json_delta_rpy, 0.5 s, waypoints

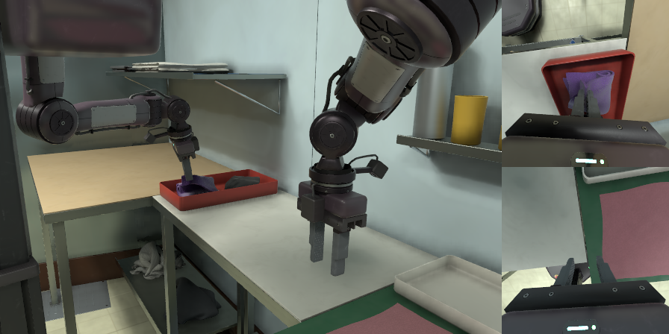R 312 -274 93, -1 1 -100, -23 -97 0, 42. L 459 349 84, 22 9 -97, 37 92 16, 5. Base. Camera -168 -621 388, 65 72 -24, 74 -67 0

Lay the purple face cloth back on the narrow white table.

{"right": {"position": {"x": 0.0, "y": 0.0, "z": -0.1}}, "left": {"position": {"x": -18.5, "y": -118.6, "z": 145.4}, "rotation": {"roll": 16.7, "pitch": -10.2, "yaw": -21.4}, "grip": 0.00}, "base": {"forward": 0.0, "left": 0.1, "turn_left": 0.0}}
